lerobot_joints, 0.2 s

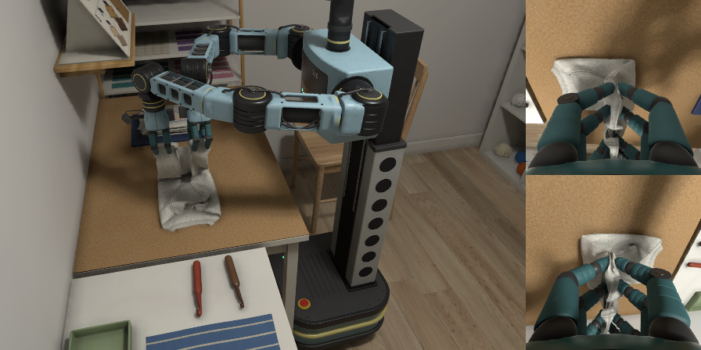R joints 90 27 -85 100 -89 85 159, 453 -16 930, 4 16 -99, -8 98 16, 2, tips 19 -10 128, 19 8 127, -19 9 129, -19 -8 128. L joints 93 -6 -88 42 -90 96 -45, 563 -20 931, -2 4 -100, -5 -100 -4, 0, tips 19 11 128, 19 -5 127, -19 -8 128, -19 10 128. Torso joints 631. Base. Camera 559 1079 1640, -21 -77 -60, -97 26 0
{"right_j1.pos": 89.7, "right_j2.pos": 26.7, "right_j3.pos": -84.6, "right_j4.pos": 100.4, "right_j5.pos": -89.2, "right_j6.pos": 85.5, "right_j7.pos": 159.4, "right_grip.pos": 1, "right_thumb_x.pos": 18.5, "right_thumb_y.pos": -9.6, "right_thumb_z.pos": 128.0, "right_index_x.pos": 18.6, "right_index_y.pos": 8.2, "right_index_z.pos": 127.4, "right_middle_x.pos": -18.6, "right_middle_y.pos": 9.4, "right_middle_z.pos": 128.8, "right_ring_x.pos": -18.6, "right_ring_y.pos": -8.3, "right_ring_z.pos": 128.0, "left_j1.pos": 93.2, "left_j2.pos": -6.3, "left_j3.pos": -88.3, "left_j4.pos": 41.6, "left_j5.pos": -89.9, "left_j6.pos": 95.5, "left_j7.pos": -44.9, "left_grip.pos": 0, "left_thumb_x.pos": 18.5, "left_thumb_y.pos": 11.0, "left_thumb_z.pos": 127.9, "left_index_x.pos": 18.6, "left_index_y.pos": -5.5, "left_index_z.pos": 126.8, "left_middle_x.pos": -18.6, "left_middle_y.pos": -8.3, "left_middle_z.pos": 128.1, "left_ring_x.pos": -18.6, "left_ring_y.pos": 9.8, "left_ring_z.pos": 128.4, "t1.pos": 631.3, "forward.pos": 0.0, "left.pos": 0.0, "turn_left.pos": 0.0}

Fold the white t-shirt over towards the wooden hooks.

{"right_j1.pos": 89.7, "right_j2.pos": 25.1, "right_j3.pos": -84.7, "right_j4.pos": 99.3, "right_j5.pos": -89.4, "right_j6.pos": 85.4, "right_j7.pos": 159.9, "right_grip.pos": 0, "right_thumb_x.pos": 18.6, "right_thumb_y.pos": 9.4, "right_thumb_z.pos": 117.8, "right_index_x.pos": 18.6, "right_index_y.pos": -18.6, "right_index_z.pos": 110.0, "right_middle_x.pos": -18.6, "right_middle_y.pos": -20.7, "right_middle_z.pos": 108.6, "right_ring_x.pos": -18.6, "right_ring_y.pos": 20.3, "right_ring_z.pos": 109.3, "left_j1.pos": 93.1, "left_j2.pos": -4.3, "left_j3.pos": -88.3, "left_j4.pos": 44.2, "left_j5.pos": -89.9, "left_j6.pos": 95.5, "left_j7.pos": -44.2, "left_grip.pos": 0, "left_thumb_x.pos": 18.5, "left_thumb_y.pos": -6.8, "left_thumb_z.pos": 118.6, "left_index_x.pos": 18.6, "left_index_y.pos": 19.5, "left_index_z.pos": 109.6, "left_middle_x.pos": -18.6, "left_middle_y.pos": 20.8, "left_middle_z.pos": 108.9, "left_ring_x.pos": -18.6, "left_ring_y.pos": -18.9, "left_ring_z.pos": 109.4, "t1.pos": 631.3, "forward.pos": 0.0, "left.pos": 0.0, "turn_left.pos": 0.0}
